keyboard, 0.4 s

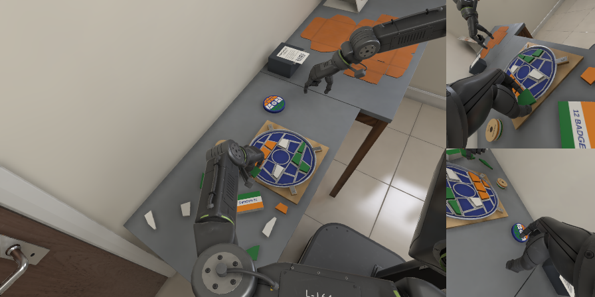R 264 642 645, 0 100 0, -99 0 12, 37, tips 12 5 105, 13 73 105, 5 37 62, -8 34 55, -18 33 50. L 30 686 371, -1 100 -1, -72 -1 -70, 17, tips 13 -19 105, 12 -59 105, 5 -37 60, -8 -34 54, -18 -33 48. Base. Camera 757, -8 83 55, 100 9 0

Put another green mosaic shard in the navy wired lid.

R> x1 L> d74 f7 w12 e42 x15
